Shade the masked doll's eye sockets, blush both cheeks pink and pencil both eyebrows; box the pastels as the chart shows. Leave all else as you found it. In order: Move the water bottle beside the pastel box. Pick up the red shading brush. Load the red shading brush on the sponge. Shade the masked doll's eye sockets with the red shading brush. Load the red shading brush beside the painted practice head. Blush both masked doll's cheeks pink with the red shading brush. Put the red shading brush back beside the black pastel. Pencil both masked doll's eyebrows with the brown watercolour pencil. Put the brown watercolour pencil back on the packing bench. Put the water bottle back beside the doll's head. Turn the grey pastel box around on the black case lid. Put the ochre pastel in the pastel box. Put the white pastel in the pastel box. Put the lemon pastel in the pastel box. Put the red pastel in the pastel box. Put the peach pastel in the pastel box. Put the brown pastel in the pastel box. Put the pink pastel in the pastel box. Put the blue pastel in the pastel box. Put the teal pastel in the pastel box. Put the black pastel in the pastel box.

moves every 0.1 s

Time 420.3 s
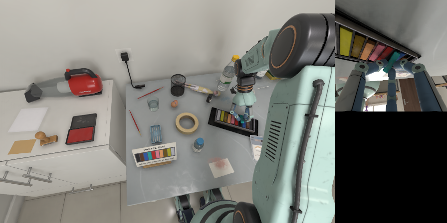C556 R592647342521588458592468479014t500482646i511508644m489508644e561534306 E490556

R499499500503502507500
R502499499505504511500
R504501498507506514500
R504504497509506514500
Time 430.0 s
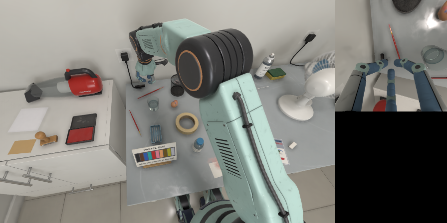C556 R474628390494597524469521407017t500483646i515508646m486508646e518541305 E490556

R474515510506471493500
R477514509505474494500
R483510507504482495500
R489507505503488496500
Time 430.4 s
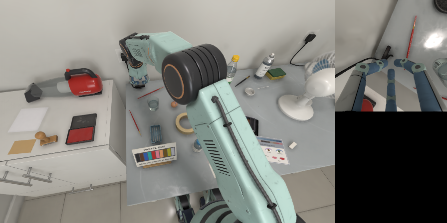C556 R462635395494596529514530405017t500483646i515508646m486508646e512549307 E490556

R494503502502494499500
R498501500501498500500
hold
hold
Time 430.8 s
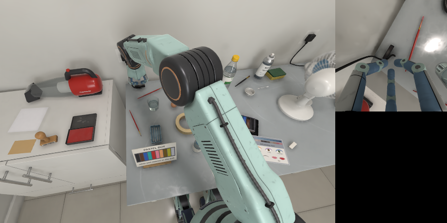C556 R461635395494595530519531407017t500483646i515508646m486508646e511550308 E490556

hold
B505504500
B510509500
B512511500
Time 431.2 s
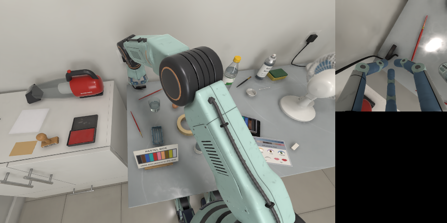C556 R461635395494595530519531407017t500483646i515508646m486508646e512550307 E490556

B508507500
hold
hold
hold
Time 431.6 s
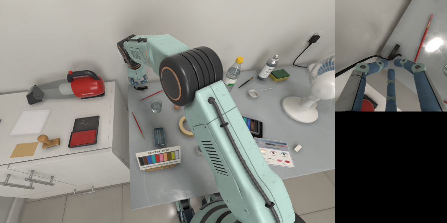C556 R461635395494595530519531407017t500483646i515508646m486508646e511550308 E490556

hold
hold
hold
R503509506500501500500
